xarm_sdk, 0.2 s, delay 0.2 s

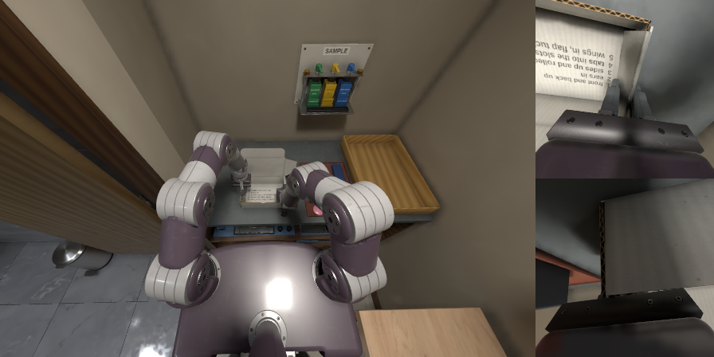R 485 -104 881, 67 -3 -74, 1 100 -3, 14. L 486 118 892, 3 3 -100, 2 100 4, 22. Base. Camera 12 -2 1707, 55 -1 -83, -2 -100 0
right.set_servo_cartesian([485.2, -104.4, 881.4, -177.8, 41.8, -179.2])
right.set_gripper_position(124)
left.set_servo_cartesian([485.9, 117.6, 891.6, 178.0, 1.7, 178.9])
left.set_gripper_position(195)
base.move(0.0, 0.0, 0.0)

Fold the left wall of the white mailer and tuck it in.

right.set_servo_cartesian([486.4, -104.3, 878.9, -176.8, 43.4, -178.2])
right.set_gripper_position(84)
left.set_servo_cartesian([487.7, 117.1, 889.0, 183.3, 16.1, 179.6])
left.set_gripper_position(249)
base.move(0.0, -0.1, 0.0)
